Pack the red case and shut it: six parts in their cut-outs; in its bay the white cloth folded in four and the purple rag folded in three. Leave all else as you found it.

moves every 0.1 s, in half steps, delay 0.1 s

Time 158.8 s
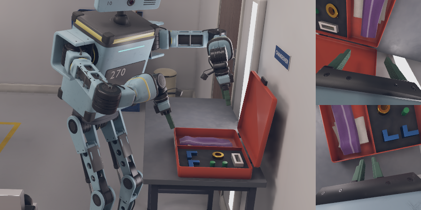C521 R523690677540591492502490400020e454637620 L589663704531595494499506600095e581610784

R431500398e382476447 L524416445504498468500
R431500398e377470457 L528418441504498468500
R431500398e371472470 L531420440504498468500
R431500398e369474484 L529420439502500468500
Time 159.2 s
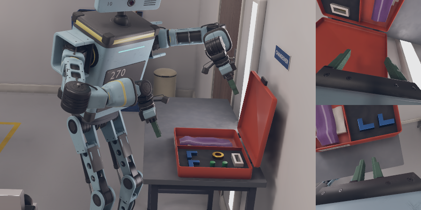C521 R508690655539592492502490400020e426632610 L595645691553585498499503600095e577601769

R431500398e374474495 L529420439502500468500
R429500397e378474505 L529420439504498470500
R429500397e385474514 L529420437504498470500
R432498396 L529416437502500468500
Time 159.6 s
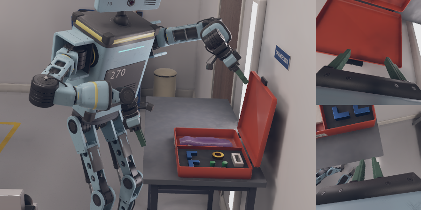C521 R493690632539592492502491400020e399626611 L601627678570571501498501600095e570592754

R443502417 L523436451502500474500
R471500458 L511466475
L505494495501500496500
hold
